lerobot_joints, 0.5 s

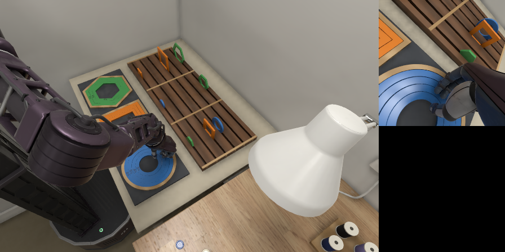R joints 79 92 -129 115 46 -37 61, 267 -389 894, -37 9 -93, 90 -22 -38, 16, tips 13 25 105, 20 53 106, 5 53 105, -8 35 53, -18 33 48. Torso joints 796. Base. Camera 78 -711 1567, 42 40 -82, 68 -73 -1
{"j1.pos": 79.1, "j2.pos": 91.8, "j3.pos": -128.9, "j4.pos": 114.8, "j5.pos": 45.9, "j6.pos": -37.1, "j7.pos": 60.9, "grip.pos": 19, "thumb_x.pos": 12.9, "thumb_y.pos": 25.1, "thumb_z.pos": 104.5, "index_x.pos": 19.9, "index_y.pos": 53.3, "index_z.pos": 105.6, "middle_x.pos": 5.2, "middle_y.pos": 53.2, "middle_z.pos": 105.4, "ring_x.pos": -8.5, "ring_y.pos": 34.6, "ring_z.pos": 52.7, "little_x.pos": -17.9, "little_y.pos": 32.8, "little_z.pos": 48.3, "t1.pos": 796.4, "forward.pos": 0.0, "left.pos": 0.0, "turn_left.pos": 0.0}

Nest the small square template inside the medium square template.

{"j1.pos": 78.5, "j2.pos": 92.7, "j3.pos": -129.2, "j4.pos": 115.8, "j5.pos": 43.9, "j6.pos": -36.7, "j7.pos": 62.2, "grip.pos": 19, "thumb_x.pos": 13.1, "thumb_y.pos": 25.1, "thumb_z.pos": 104.5, "index_x.pos": 20.0, "index_y.pos": 52.9, "index_z.pos": 105.6, "middle_x.pos": 5.0, "middle_y.pos": 52.9, "middle_z.pos": 105.4, "ring_x.pos": -8.5, "ring_y.pos": 33.6, "ring_z.pos": 55.4, "little_x.pos": -17.9, "little_y.pos": 32.8, "little_z.pos": 50.3, "t1.pos": 796.4, "forward.pos": 0.0, "left.pos": 0.0, "turn_left.pos": 0.0}
